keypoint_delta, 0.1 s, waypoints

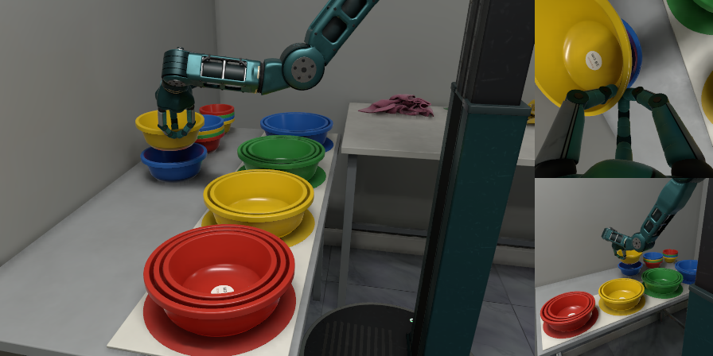R -242 341 1070, -12 93 35, 30 37 -88, 5, tips 0 -19 153, 6 4 152, -6 3 152. Base. Camera 495, 0 40 91, 100 1 0

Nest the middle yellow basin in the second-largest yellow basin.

R499500500503502495500498505t500513494i484491490m514491490 B500500500
